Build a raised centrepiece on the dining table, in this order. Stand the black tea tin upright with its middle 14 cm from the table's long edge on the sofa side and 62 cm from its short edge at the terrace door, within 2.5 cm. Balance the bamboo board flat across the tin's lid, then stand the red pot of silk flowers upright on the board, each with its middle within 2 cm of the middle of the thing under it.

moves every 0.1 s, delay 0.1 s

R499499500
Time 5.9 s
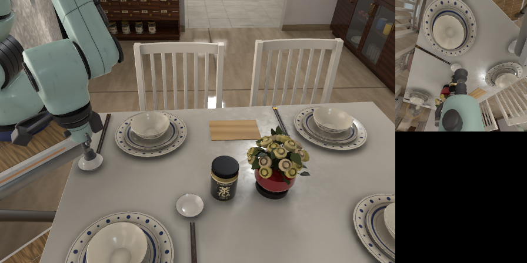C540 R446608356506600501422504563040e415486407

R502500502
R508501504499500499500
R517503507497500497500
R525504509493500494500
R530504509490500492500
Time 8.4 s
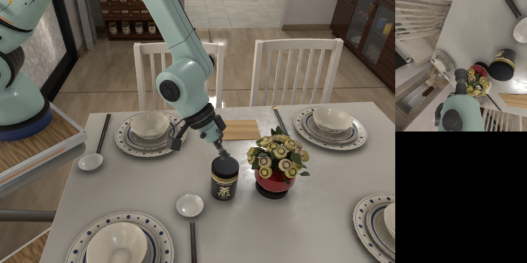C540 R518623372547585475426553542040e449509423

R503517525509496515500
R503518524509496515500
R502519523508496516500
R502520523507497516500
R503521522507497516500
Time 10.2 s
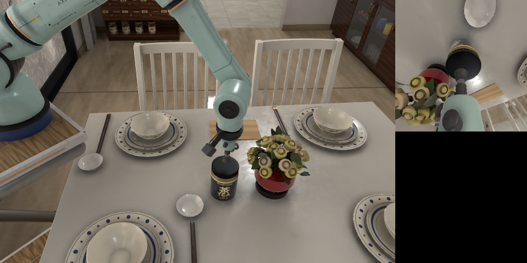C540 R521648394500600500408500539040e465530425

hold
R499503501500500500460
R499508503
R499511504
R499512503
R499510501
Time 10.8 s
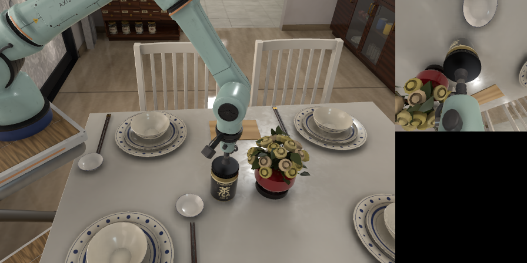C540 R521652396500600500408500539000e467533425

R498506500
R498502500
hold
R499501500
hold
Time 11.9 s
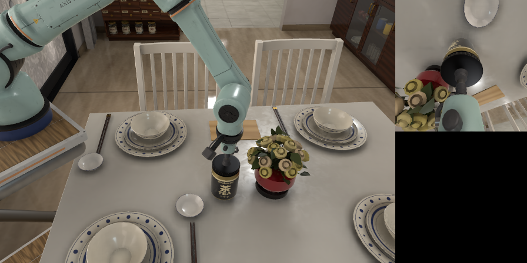C540 R522649393500600500408500539000e466531423

R518486460
R521492456
R523495457
R525499458
R526500459
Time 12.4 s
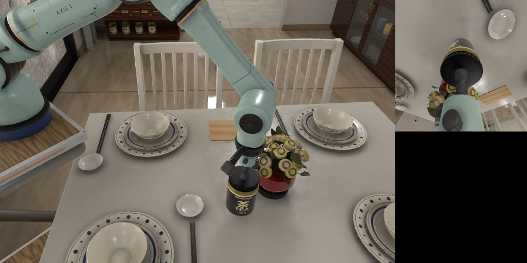C540 R534644371500600500408500539000e471540408

R528502460
R529504462
R527510466
R522515472
R514516482
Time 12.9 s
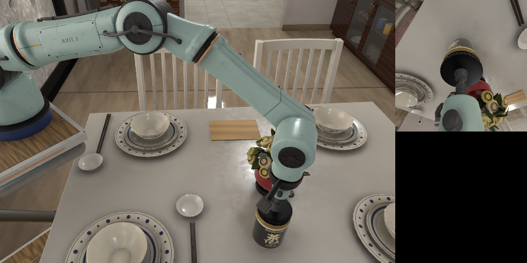C540 R550648350499600500408499539000e476563392

R506515491
R502510497
R500506499
R499502500
hold
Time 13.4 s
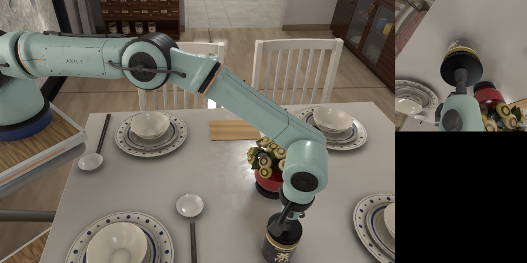C540 R553654346500600500408500539000e477571389

hold
R499500500500500500530
hold
hold
hold
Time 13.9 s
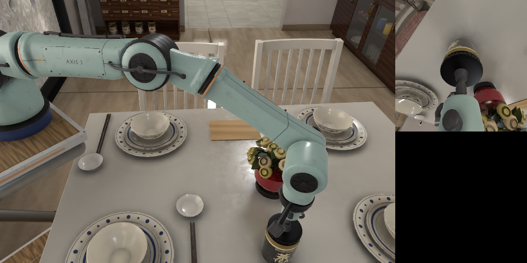C540 R553655346500600500408500539040e477571389

hold
hold
hold
hold
R499492502
R500484506
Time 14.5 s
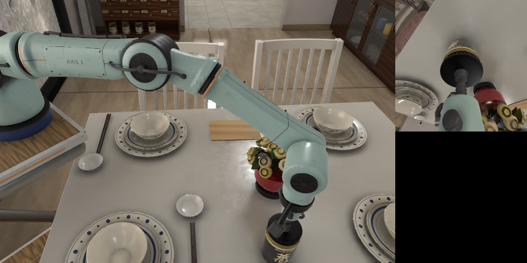C540 R553654346500600500408500539040e477570390

R502477516499500497500
R504472526497499494500
R506472533494498490500
R507474537492498486500
R507477539492497484500
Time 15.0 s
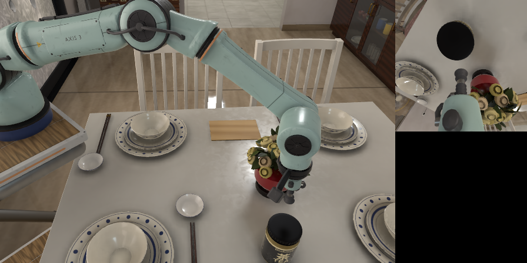C540 R556641361515599492409517537040e475550405

R507480538493496483500
R507482538493496483500
R507483539493496483500
R507484540494496483500
R506485539495495483500
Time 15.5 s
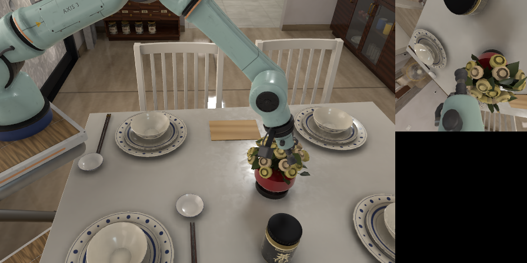C540 R561632383546587482417550526040e468536426

R505486540496495483500
R504488540496496483500
R502491542497495483500
R501493543498495483500
R498496546499495485500e491501527
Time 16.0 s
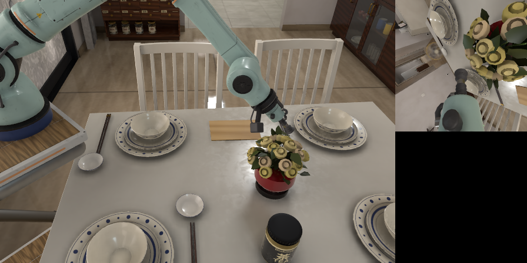C540 R563626406573566483436575515040e462532442

R495500550500494489500e491502527
R491504551502494496500
R488509549503494503500
R486513545503495510500
R484515541504495515500
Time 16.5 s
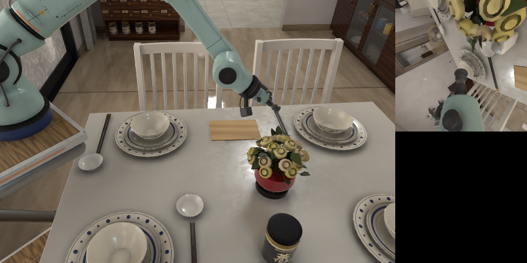C540 R559631433576565494436576511040e457533454

R483517537504495517500
R482518533503496518500
R481521532501496518500
R481522530501496518500
R481523529501496518500
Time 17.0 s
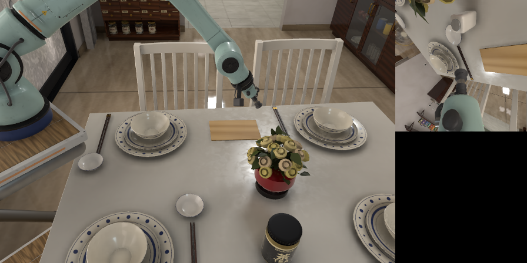C540 R549642452550587502414550508040e456536460

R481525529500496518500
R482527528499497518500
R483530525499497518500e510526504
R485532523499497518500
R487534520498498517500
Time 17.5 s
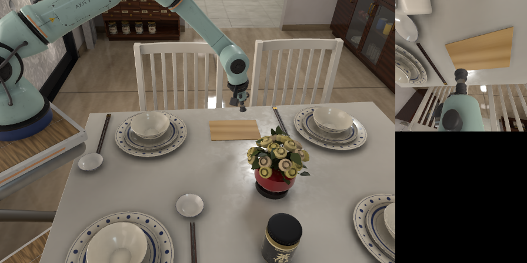C540 R540659467517598503401517501040e460550464

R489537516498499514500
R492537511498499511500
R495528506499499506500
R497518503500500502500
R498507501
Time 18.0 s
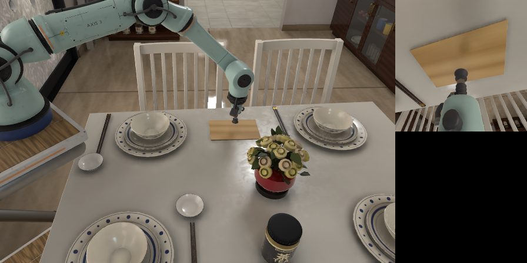C540 R536676473500600500400500500040e464568465

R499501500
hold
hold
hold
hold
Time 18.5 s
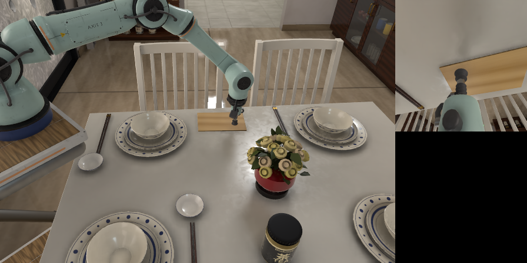C540 R536677473500600500400500500040e464568465

hold
R495499504
R491499509
R484500516
R478501523500500500460
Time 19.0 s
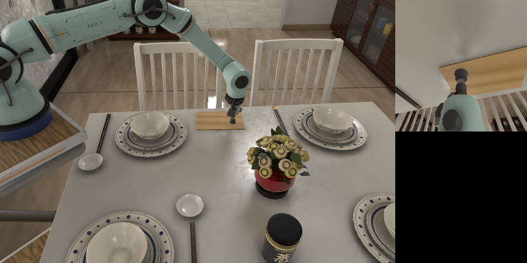C540 R533677477500600500400500500040e462567469

R475503527
R476506526
R484510517
R492513507
R497511502
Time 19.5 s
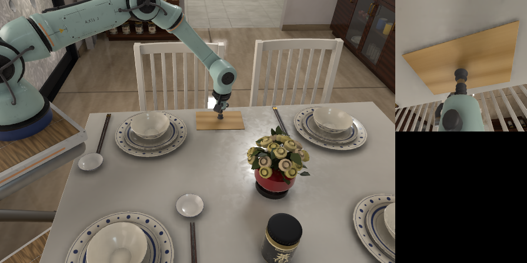C540 R523682487500600500400500500000e456568476

R498507500
hold
hold
R500501500
hold
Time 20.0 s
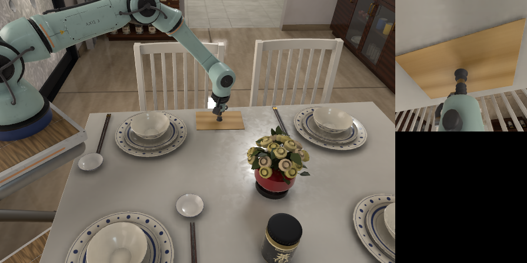C540 R523684488500600500400500500000e457570476

hold
R500494498
R501486496
R505474489
R508465482
R511460475
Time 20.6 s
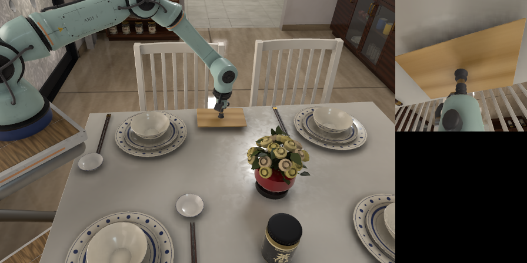C540 R525674483500600500400500500000e457561474

R513459471
R515460468
R516461467
R517462465
R517463465
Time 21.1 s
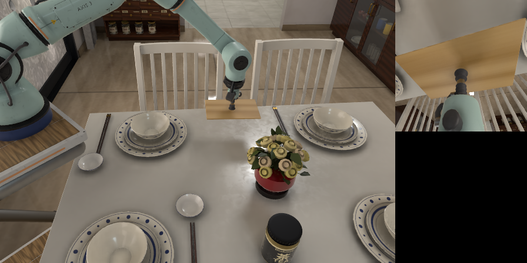C540 R534653466500600500400500500000e459547462

R516464464
R516466462
R515468460
R514471459
R513474456
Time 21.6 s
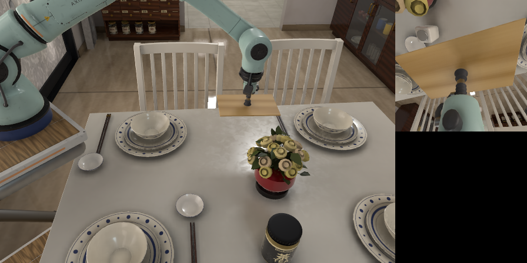C540 R543635444500600500400500500000e462538449

R512477454
R511481452
R509485450
R508488449
R506491449
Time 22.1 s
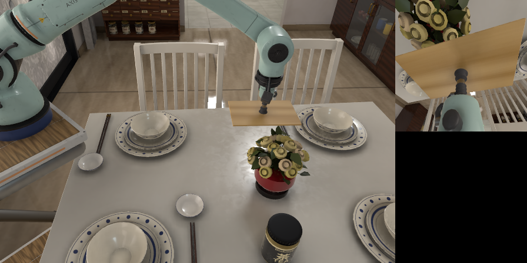C540 R549626417500600500400500500000e466536434

R505495448
R503499448
R502502447
R501504448
R501506448
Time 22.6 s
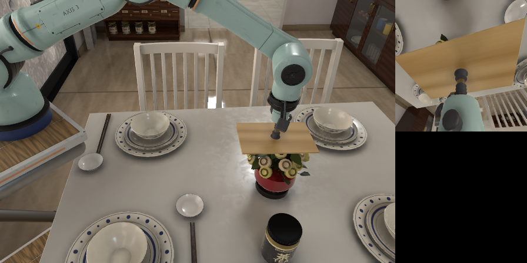C540 R551626388500600500400500500000e471540417

R501509448
R500512449
R500515450
R500519452
R500524456
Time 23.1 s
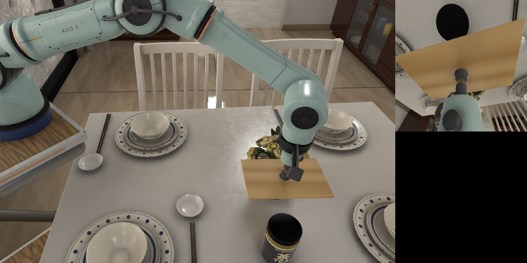C540 R552634360500600500400500500000e474551399

R500530463
R500534470
R499530481
R499523492
R499515497
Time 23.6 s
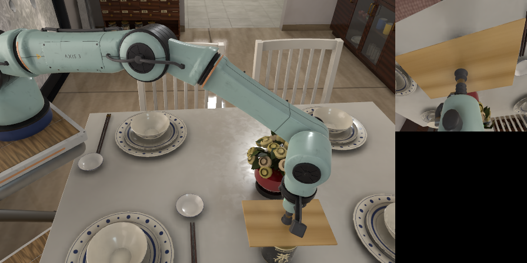C540 R553651346500600500400500500000e476568389

R499509499
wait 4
R499500501
hold
R499500501
hold
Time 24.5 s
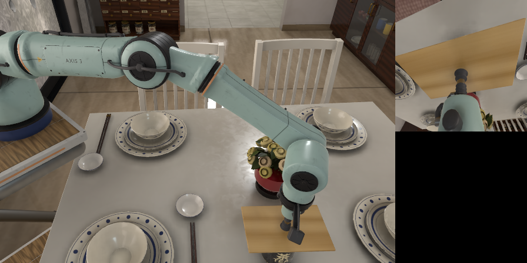C540 R553653346500600500400500500000e477570389

hold
R499500501500500500530
hold
hold
hold
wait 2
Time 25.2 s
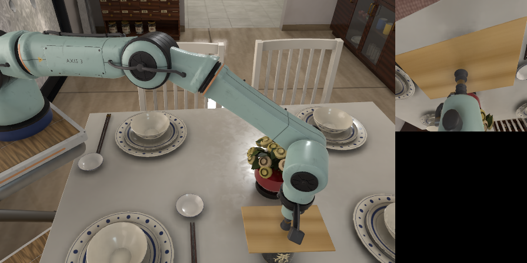C540 R553654346500600500400500500040e477570389

R499499500
hold
hold
R499492501
R500485502500500499500
R503477505498500494500
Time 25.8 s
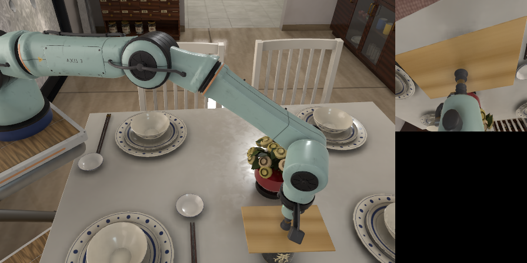C540 R553652346500600500400500500040e476568390

R507473509495500490500
R509473512493500487500
R510476513492500484500
R511478515493500483500
R512480516493499483500
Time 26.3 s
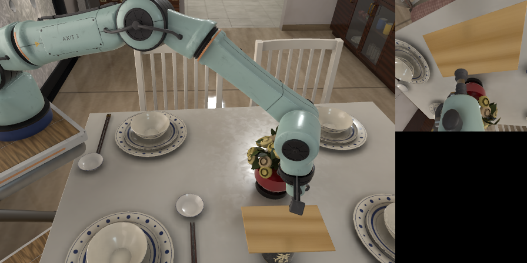C540 R558639352523597489403523498040e474549402

R513481517493499483500
R513482518494499483500
R512483519494499482500
R511483521495499483500
R510482531498499488500
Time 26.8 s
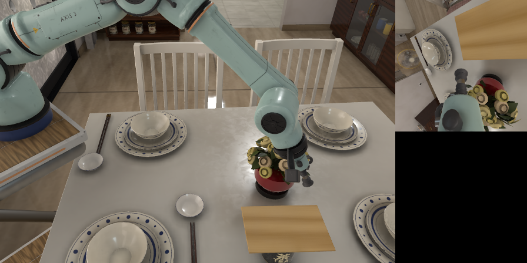C540 R566630363553582479415553492040e470539414

R508482538501498495500
R503486537504497504500
R498491531506498513500
R494495528506498517500
R491497527506498517500
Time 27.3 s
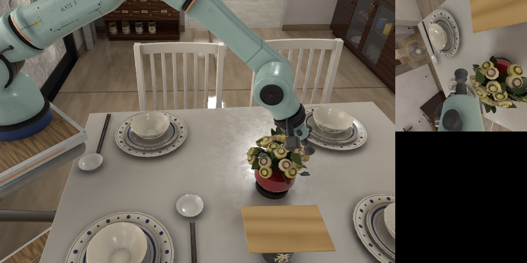C540 R568624381549586486413549492040e469537423

R489498526506498517500
R489500526505498518500
R489503525504498518500
R489506524504498518500
R490511521504498516500
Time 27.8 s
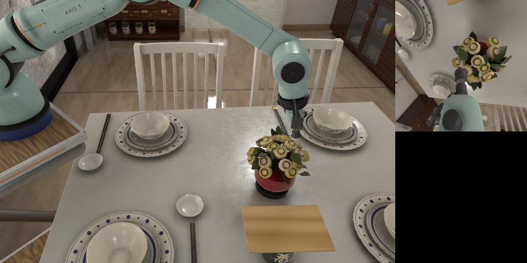C540 R563625396518598496402518492040e471543424

R491514518503499514500
R494514511502500509500
R497513505501500504500
R498507502
hold
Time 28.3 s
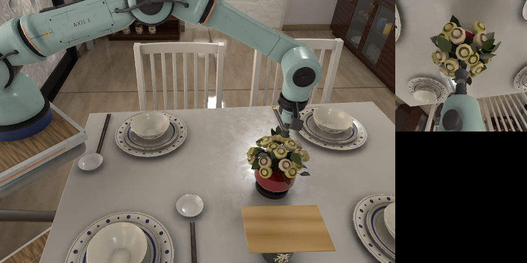C540 R560633402500600500400500491040e474551424

hold
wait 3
R498498498
hold
hold
hold
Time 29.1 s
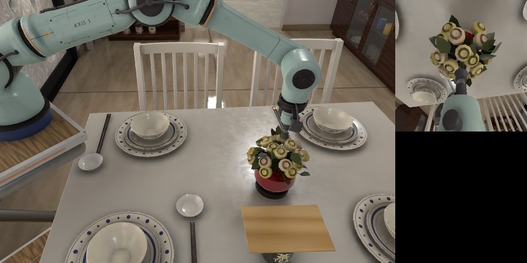C540 R560632402500600500400500491040e474551423

R499503501500500500460
R499509501
R498512500
R498512500
R499510500
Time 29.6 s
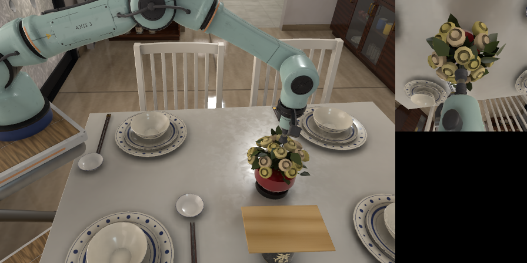C540 R560638402500600500400500491000e475554424

R499506500
hold
R499501500
hold
hold
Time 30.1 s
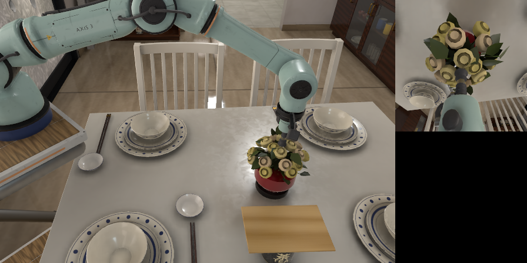C540 R560639402500600500400500491000e476555423

R499494499
R499487498
R499474494
R498462490
R498455483
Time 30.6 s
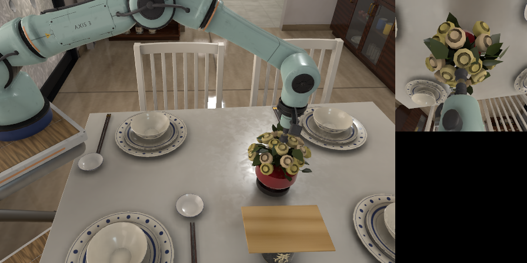C540 R560630400500600500400500491000e474550422

R498454477
R498455472
R497457470
R496461465
R495466461
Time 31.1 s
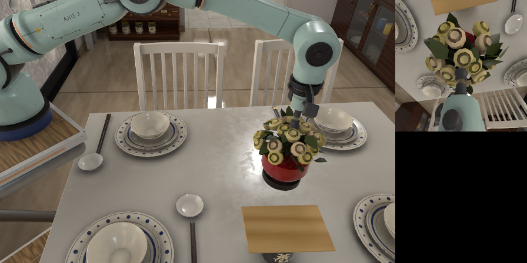C540 R559607384500600500400500491000e471541413

R493473457
R492479454
R491488452
R490496452
R490504456
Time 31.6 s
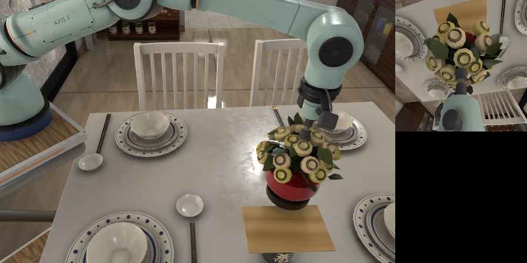C540 R555600358500600500400500491000e470541398

R491511462
R494514475
R496514487
R498509495
R498505498
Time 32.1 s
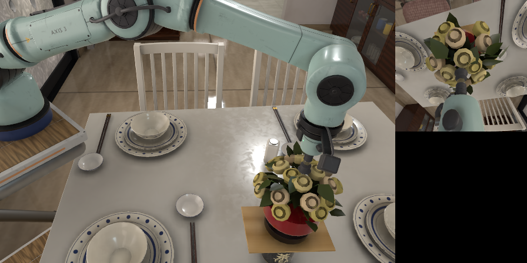C540 R553607346500600500400500491000e471546391

R499501500
hold
hold
R498501500500500500530
hold
hold
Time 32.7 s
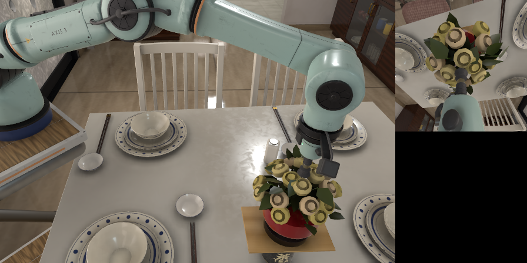C540 R552608346500600500400500491000e471546391

hold
hold
hold
R499498500
R499495500
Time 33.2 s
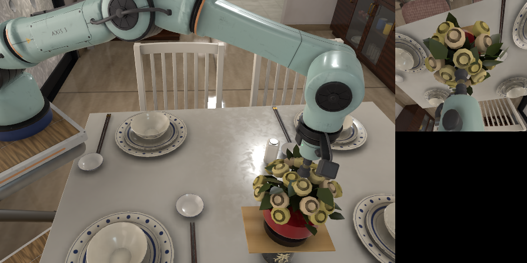C540 R553608346500600500400500491040e471546391

R498490500
R496483501499500497500
R493479502497500493500
R491479503494500489500
R489483504493500487500
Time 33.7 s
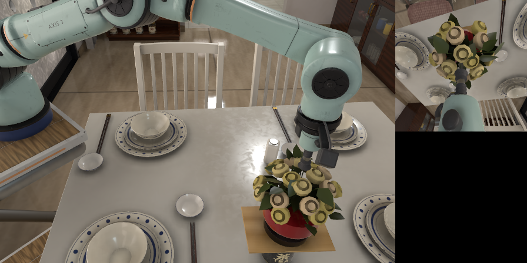C540 R551601347507600496401507491040e466533396

R487486504492500486500
R486487504492500485500
R485488505492500485500
R484489505492500485500
R483491506492500485500
